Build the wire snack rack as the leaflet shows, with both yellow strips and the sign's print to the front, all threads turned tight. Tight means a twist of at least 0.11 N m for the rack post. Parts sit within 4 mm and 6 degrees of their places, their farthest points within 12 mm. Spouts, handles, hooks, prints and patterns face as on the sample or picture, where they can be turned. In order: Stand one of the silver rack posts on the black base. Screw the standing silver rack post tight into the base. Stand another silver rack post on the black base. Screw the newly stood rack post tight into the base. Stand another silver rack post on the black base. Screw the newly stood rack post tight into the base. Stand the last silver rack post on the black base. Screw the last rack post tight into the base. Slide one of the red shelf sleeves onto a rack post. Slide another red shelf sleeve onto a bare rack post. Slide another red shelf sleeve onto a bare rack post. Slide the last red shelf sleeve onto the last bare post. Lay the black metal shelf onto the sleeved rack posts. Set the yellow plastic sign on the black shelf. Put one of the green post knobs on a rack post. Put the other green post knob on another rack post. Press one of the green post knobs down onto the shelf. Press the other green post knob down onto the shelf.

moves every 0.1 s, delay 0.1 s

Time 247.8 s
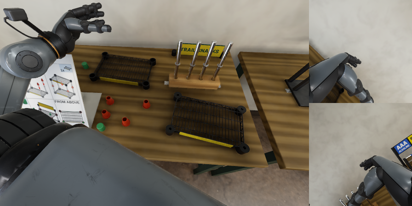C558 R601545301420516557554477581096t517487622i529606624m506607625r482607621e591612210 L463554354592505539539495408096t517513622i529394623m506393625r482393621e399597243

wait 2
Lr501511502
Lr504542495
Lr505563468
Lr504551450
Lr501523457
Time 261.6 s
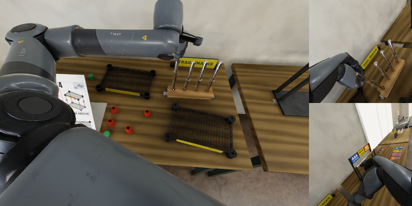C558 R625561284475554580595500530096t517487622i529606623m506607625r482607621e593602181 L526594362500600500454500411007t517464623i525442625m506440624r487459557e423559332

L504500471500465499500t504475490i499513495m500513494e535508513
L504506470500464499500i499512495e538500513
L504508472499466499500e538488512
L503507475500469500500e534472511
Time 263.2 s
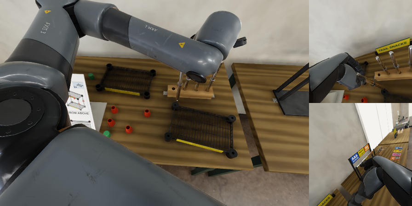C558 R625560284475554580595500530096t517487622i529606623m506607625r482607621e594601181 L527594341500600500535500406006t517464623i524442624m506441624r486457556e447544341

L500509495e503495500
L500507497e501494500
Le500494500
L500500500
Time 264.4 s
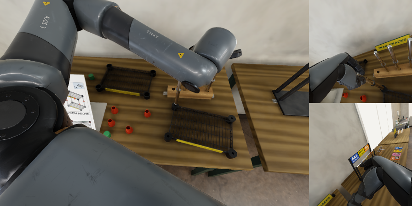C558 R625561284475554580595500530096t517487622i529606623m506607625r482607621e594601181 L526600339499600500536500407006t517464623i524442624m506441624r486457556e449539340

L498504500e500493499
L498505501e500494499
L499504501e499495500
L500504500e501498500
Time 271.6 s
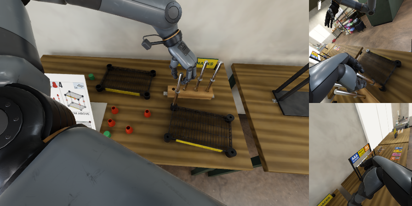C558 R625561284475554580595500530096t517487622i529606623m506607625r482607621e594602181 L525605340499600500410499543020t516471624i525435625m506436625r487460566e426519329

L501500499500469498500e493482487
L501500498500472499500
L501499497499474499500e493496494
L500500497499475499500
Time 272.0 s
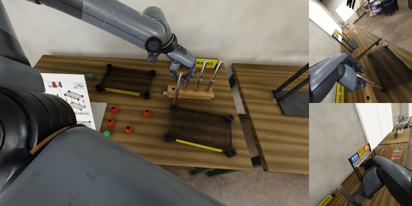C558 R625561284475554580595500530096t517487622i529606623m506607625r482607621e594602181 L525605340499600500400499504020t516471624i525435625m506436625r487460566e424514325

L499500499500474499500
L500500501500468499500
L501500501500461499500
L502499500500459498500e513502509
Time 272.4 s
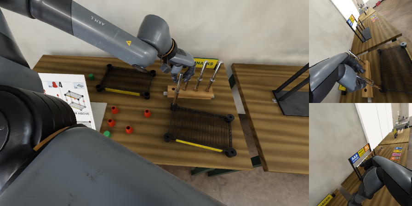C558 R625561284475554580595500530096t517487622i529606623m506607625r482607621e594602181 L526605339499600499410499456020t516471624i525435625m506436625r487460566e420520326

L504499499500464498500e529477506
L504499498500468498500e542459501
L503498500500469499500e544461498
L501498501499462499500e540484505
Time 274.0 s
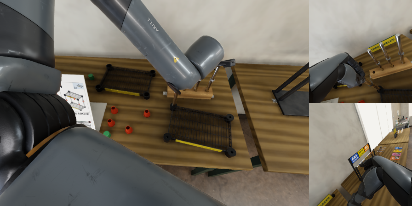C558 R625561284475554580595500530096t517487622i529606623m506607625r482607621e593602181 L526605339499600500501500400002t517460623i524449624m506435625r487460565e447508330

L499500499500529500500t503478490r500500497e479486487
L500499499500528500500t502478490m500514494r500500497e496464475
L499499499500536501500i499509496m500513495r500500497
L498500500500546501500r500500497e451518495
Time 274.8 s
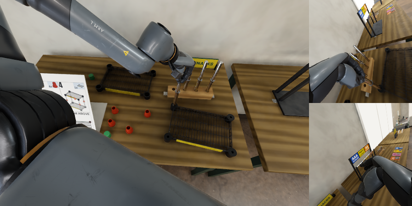C558 R625561283475554580595500530096t517487622i529606623m506607625r482607621e594602181 L525605338500600500411500455000t517459623i524450623m506435625r487459558e426509322

L501500501500516500500m500514494r500499499
L501500501500513501500
L501500501500512501500e512490499
L501499501500512501500e513488498
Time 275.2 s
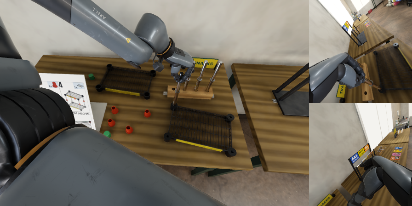C558 R625561284475554580595500530096t517487622i529606623m506607625r482607621e593602181 L524605339500600500401500485000t517459623i524450623m506435625r487458557e428504321

L501499502500512501500
L501500501500512501500
L500500499500514501500
L497500501500521502500
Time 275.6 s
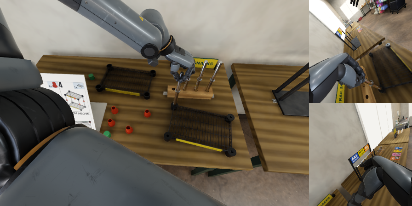C558 R625561284475554580595500530096t517487622i529606623m506607625r482607621e593602182 L524605339500600500400500503000t517459623i524450623m506435625r487458557e429504322

L497500501500529502500
L497501501500534502500t502479491r500499499
L498501501500541502500t503478490e517519517
L498501501500550502500
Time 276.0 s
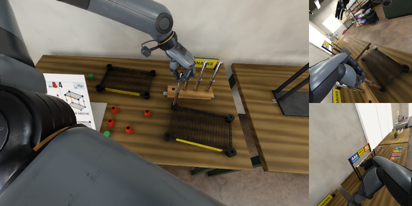C558 R625561284475554580595500530096t517487622i529606623m506607625r482607621e593602181 L524605340500600501412500548000t516459623i524450623m506435625r486457556e429519330

L499501501500554502500e538515520
L500501500500555502500
L501500499500555502500
L501500499501555502500e545510510
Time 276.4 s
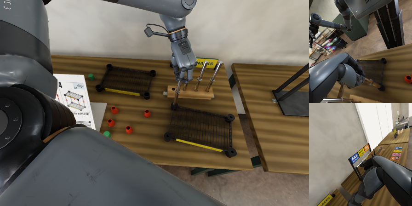C558 R625561283475554580595500530096t517487622i529606623m506607625r482607621e593602181 L524604340501600500473500596000t517459623i524450623m506435624r486457556e445526337

L502500498501555502500
L503500498501555502500e541502502
L503500498501555502500e538495498
L504500498502555502500t502481492i499507497m500511496
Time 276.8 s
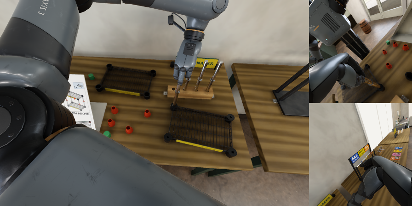C558 R625561283475554580595500530096t517487622i529606623m506607625r482607621e594602181 L524604341501600499543500590000t517459623i524450623m506436624r486457556e458527338

L504500497502555502500t501492497i500503499m500505498e522498497
L503500497502554501500t500501500i500499500m500499500e514495497
L502500497502538501500t500501500i500499500
L501500497502517501500t500501500i500498500m500498500
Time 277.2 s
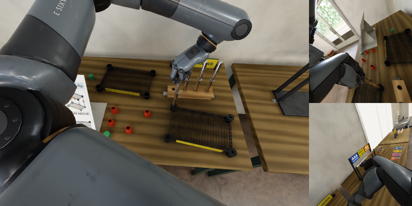C558 R625561283475554580595500530096t517487622i529606623m506607625r482607621e593602181 L525605341500600499595500532002t517461623i524449623m506435624r486457556e468526337

L500500498501505500500t500502500i500497500m500498500
Lt500505500i501494500m500496500r500500501
Lt500508500i501487501m500495500r500501505
L500499499i501486501m500497500
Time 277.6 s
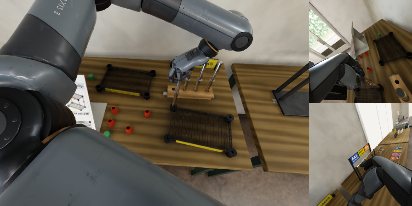C558 R625561283475554580595500530096t517487622i529606623m506607625r482607621e593602181 L526605341500600499599500517008t517464623i524447623m506432624r486457556e468526337

Li501488501m500501500r500501505
Li500497501m500503500r500501505
L499500500500491500500i500502501m500504500r500501505
L498501499500471499500m500504500r500501504
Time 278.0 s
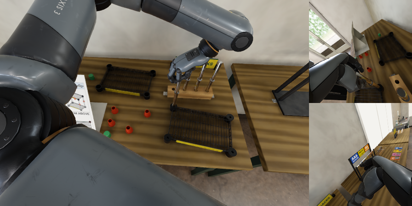C558 R625561284475554580595500530096t517487622i529606623m506607625r482607621e593602181 L526605341500600500598500518022t517470623i525433624m506431624r487459564e468526337

L497501499500453499500m500504500r500501502e491502502
L498500500499446499500
L498500500499445499500e478498501
L498500500499446499500
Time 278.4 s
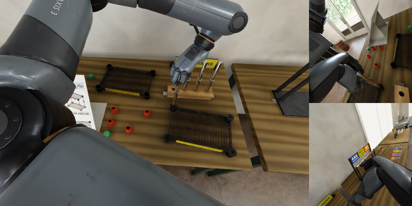C558 R625561284475554580595500530096t517487622i529606623m506607625r482607621e593602181 L525605340500600501572500570019t517470623i525435625m506435624r487460567e464527338

L499499500499446498500e465496499
L499500499499446498500
L498499500499445498500e457490492
L498499500499445498500
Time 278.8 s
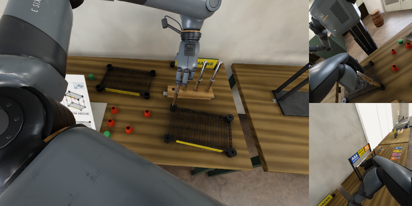C558 R625561284475554580595500530096t517487622i529606623m506607625r482607621e593602181 L525605340500600500500500600018t517470623i525435625m506436624r487460567e451525338

L500499499500445498500e458485484
L501500499500445498500
L501499499499449498500e469480480
L501499498499457498500
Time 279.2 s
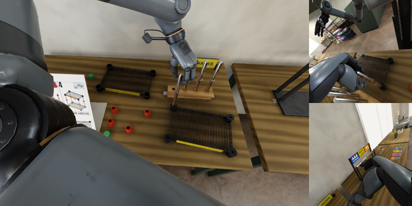C558 R625561284475554580595500530096t517487622i529606623m506607625r482607621e594602181 L525605340499600501426499567019t517470623i525435625m506436624r487460567e433519332

L502499498500462498500e492472482
L503500497500468498500
L502499497500479499500
L501499499500487500500
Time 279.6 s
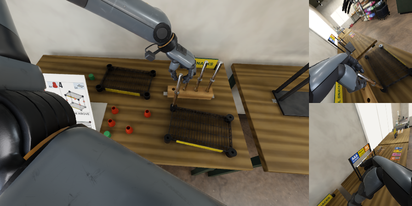C558 R625561284475554580595500530096t517487622i529606623m506607625r482607621e593602181 L525605340500600500401500514019t517470623i525435625m506436624r487460567e430507324

L501499500500489500500e514480490
L500500500500490500500e500495495
L499501499500490500500t500499500e486511502
L499501499500490499500
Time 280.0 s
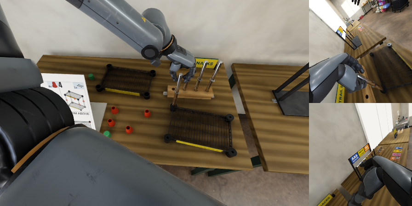C558 R625561284475554580595500530096t517487622i529606623m506607625r482607621e593602182 L525605339499600500400499494020t517472623i525435625m506436624r487460567e431501321

L499500500500489499500
L499499502500489500500
L500499501500490500500
L500500500500489499500
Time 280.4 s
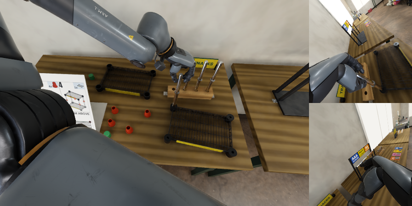C558 R625561284475554580595500530096t517487622i529606623m506607625r482607621e594602181 L525605339500600500402499481019t517471623i525435625m506436624r487460567e426509322

L500501500500478500500e487525506
L499500501500464500500
L500499501500458499500e509509510
L503499499499462498500e530478506
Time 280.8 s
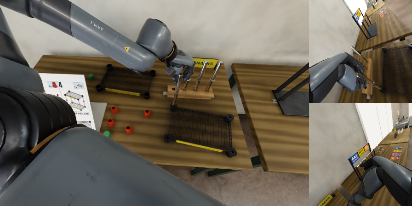C558 R625561284475554580595500530096t517487622i529606623m506607625r482607621e593602181 L525605339499600500414499449019t517471623i525435625m506436624r487460567e421517325

L505499498499466498500e546457499
L504498500500466499500e549459496
L501499501500458499500e543486506
L499500502499449499500t500498500i500504500m500502500e541506515
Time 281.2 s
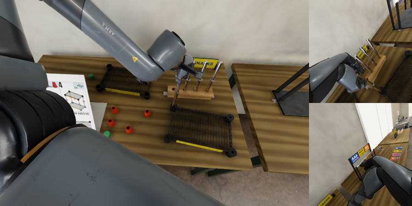C558 R625561284475554580595500530096t517487622i529606623m506607625r482607621e593602181 L525604339500600500452500412019t517471623i525435625m506436624r487460567e437505326

L499501501498446499500t500496500i499506500m500505500
L500502500498449500500t500496500i499506500
L501501498499468501500t500501500i499506500m500505500
Li499506500m500505500
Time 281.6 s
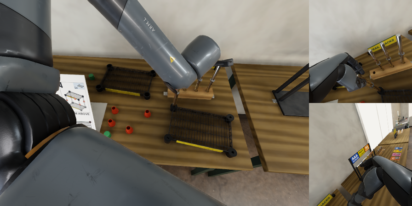C558 R625561283475554580595500530096t517487622i529606623m506607625r482607621e594602181 L526605340501600500526500403012t517469624i525441625m506440625r487460567e456507330

L500500498500498500500t500502500i499506500m500501500
L499500499t501490498i500504498m500506497r500500499
Lt502480494i499507496m500510495r500500497
Lt503474490i499510494m500513493
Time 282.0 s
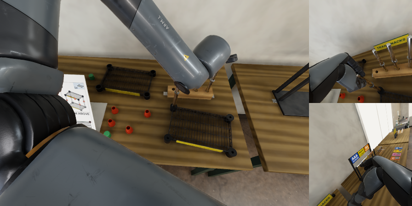C558 R625561284475554580595500530096t517487622i529606623m506607625r482607621e594602181 L526605340500600501536501407009t517468623i524447625m506440625r487460566e459507330

L501500499499504500500t502478491r500500497
L500500499500523500500t502479491m500515493r500500497e481498498
L500500499501541500500t502480492i500506498r500500497
L499500499501543501500i500505498m500516493r500500497
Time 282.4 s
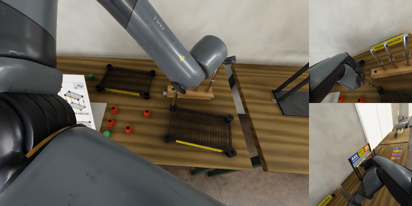C558 R625561284475554580595500530096t517487622i529606623m506607625r482607621e593602181 L525605340500600500522500402001t517463622i524451622m506439625r487460562e455507330

L499500499500537501500t502479492r500500497e463503495
L501500500500533500500e477486485
L500500499500538500500t501478491i500505498m500516492r500499498e474488484
L499500499500546501500e455515492
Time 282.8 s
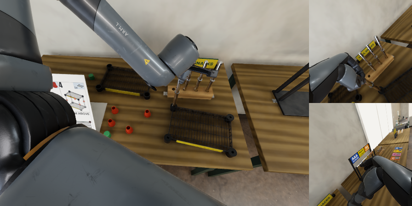C558 R625561284475554580595500530096t517487622i529606623m506607625r482607621e594602181 L526605339500600500465500406001t518464623i524451622m506440625r487460559e441505327

L498501499501551501500i499507497r500499499e449530496
L497501500501552501500
L498501500501543501500r500499499
L500501500500528500500
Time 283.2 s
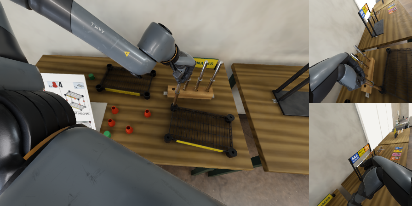C558 R625560283475554580595500530096t517487622i529606623m506607625r482607621e594602181 L526604338500600500408500461001t518463622i524451622m506440625r487458557e426509323

L501500500500517500500e510485496
L500500501500513501500e512487498
L501500501500512501500e514487498
L501500500500512501500e517484497
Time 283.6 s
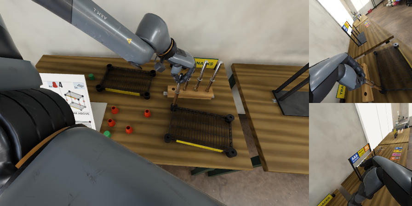C558 R625561284475554580595500530096t517487622i529606623m506607625r482607621e593602181 L525605338500600500401500485001t517463623i524452622m506440625r486458557e428505322

L501500502500511501500e514489498
L501500501500512501500e503503503
L500501499500513501500
L498501500500519502500
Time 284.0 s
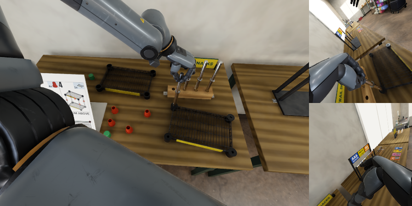C558 R625561284475554580595500530096t517487622i529606623m506607625r482607621e593602182 L525605339500600501400500503001t517463623i524452622m506440625r486458557e431502322

L497501500500527502500
L497501500500531502500
L497501500500537502500e512521516
L497501500500547502500
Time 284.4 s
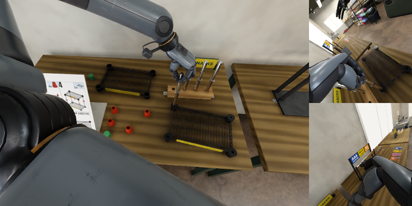C558 R625561284475554580595500530096t517487622i529606623m506607625r482607621e594602182 L525604338500600501408500538001t517463622i524452622m506440625r486458557e427515327

L497501499499553502500e534518521
L498502499499555503500
L498502499500555503500t501479492r500499500e544514516
L498501499500555502500e544510511
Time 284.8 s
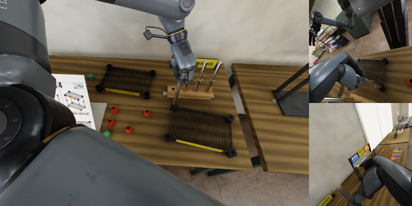C558 R625561283475554580595500530096t517487622i529606623m506607625r482607621e593602181 L524605339501600501467500594001t517463622i524452622m506440625r486458557e443525336

L499501498500555502500
L499501498501555503500e540505504
L500501498501555502500e538498500
L501501498501555502500
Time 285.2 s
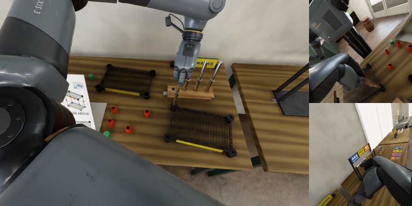C558 R625561283475554580595500530096t517487622i529606623m506607625r482607621e593602181 L524604339501600500537500593001t517464623i524453622m506441625r486457557e456527338

L501501498501556502500t500488496i500503499m500508497e524497497
L501501498502556502500t499500500i500501500m500501500
L501500498502544502500t500501500i500499500m500499500
L500500497501522501500t500501500i500498500m500498500
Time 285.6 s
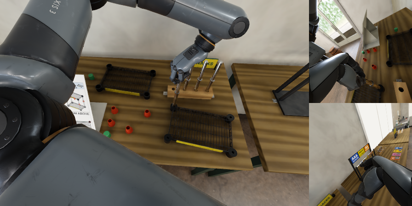C558 R625561284475554580595500530096t517487622i529606623m506607625r482607621e593602181 L524604340501600500593499537002t517465623i524453622m506440625r486457557e466525337

L500501497500508501500t500501500i500497500m500498500
L500500498t500502500i500496500m500497500
L500500498501500500500t499505500i501486502m500495500r500502504
Lt499505500i502483503m500497500r500502506
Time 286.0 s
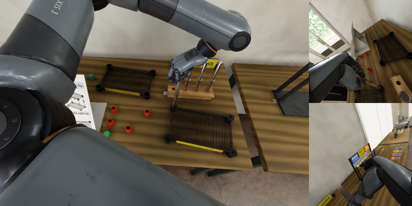C558 R625561283475554580595500530096t517487622i529606623m506607625r482607621e593602181 L524605340500600499599500517008t517468623i524450622m506437625r486457557e467525337

Lt499502500i501484502m500499500r500502507
L500499499500488500500i500495501m500501500r500501505e502497499
L501500499499466500500r500501504
L502501500499451499500i500502500e493503502
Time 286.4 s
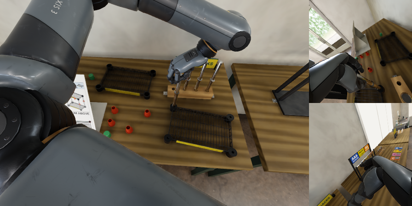C558 R625561284475554580595500530096t517487622i529606623m506607625r482607621e594602182 L524604340500600500597500524021t516471623i525433624m506435625r487459564e467525338

L500501500499446499500
L498500500499445499500i500501500e477500502
L497500500499445499500
L498499500500445499500e464495498
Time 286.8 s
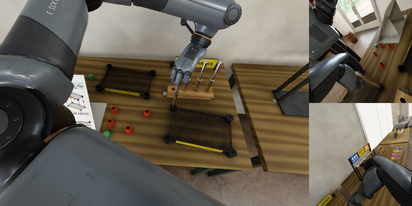C558 R625561283475554580595500530096t517487622i529606623m506607625r482607621e593602181 L525605339500600500554500584019t516471623i525435624m506435625r487460566e461526338

L499499499500445498500e460492495
L500499499499445498500e457489491
L499500499499445498500
L499500500499445498500e458487484
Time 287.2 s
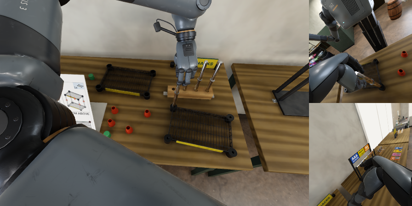C558 R625561284475554580595500530096t517487622i529606623m506607625r482607621e593602181 L525605339499600500475499597019t516471623i525435625m506435625r487460566e445523336

L500499499499446498500
L500499498500449498500e471479479
L501499498500458498500
L503499498500463498500e496471482
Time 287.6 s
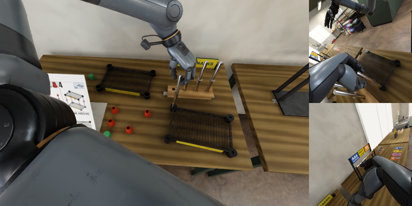C558 R625561284475554580595500530096t517487622i529606623m506607625r482607621e594602181 L524605339499600500410499543019t516471623i525435625m506435625r487460566e428514327

L503499497500470498500
L502499497500479498500
L501499500500486499500e515475489
L500500500500489500500e505489494
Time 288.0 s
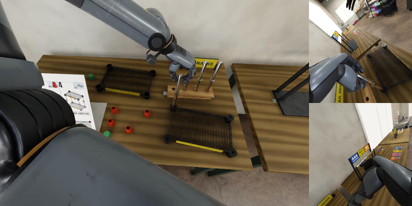C558 R625561284475554580595500530096t517487622i529606623m506607625r482607621e593602181 L525605339500600500400500504019t516471623i525435625m506435625r487460566e433501321

L499501499499489500500e490506500
L499500499499488500500t501500500
L499500500500488500500
L499500501500488499500
